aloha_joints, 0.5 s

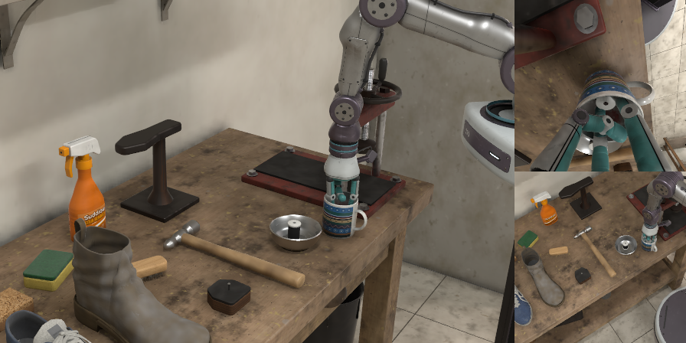R joints 25 64 110 6 -111, 361 -143 58, -1 0 -100, 8 100 0, 30, tips 0 23 86, 18 10 131, -19 11 132. Torso joints 837. Camera 879 1308 846, -20 -88 -42, -98 21 3
[0.444, 1.123, 1.923, 0.102, -1.939, 0.25, 0.000, 0.023, 0.086, 0.018, 0.010, 0.131, -0.019, 0.011, 0.132, 0.837]

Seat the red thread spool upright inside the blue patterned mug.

[0.444, 1.124, 1.926, 0.097, -1.939, 0.36, 0.000, 0.023, 0.086, 0.028, 0.016, 0.132, -0.028, 0.016, 0.132, 0.837]
